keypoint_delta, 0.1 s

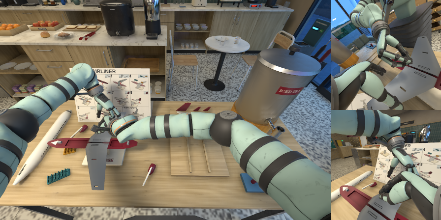R -270 459 335, -73 67 -12, -16 0 99, 0, tips 12 35 104, 18 42 106, 4 41 105. L -256 471 410, -13 97 -21, -94 -6 33, 81, tips 13 8 104, 17 -86 105, 4 -87 105. Base. Head 0 42. Camera 631, 0 71 70, 100 0 0

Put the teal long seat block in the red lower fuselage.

R500500500t500503499i500497500m500499500 L501490502500500499500500499t500499501i500500500m500500500 B500500500
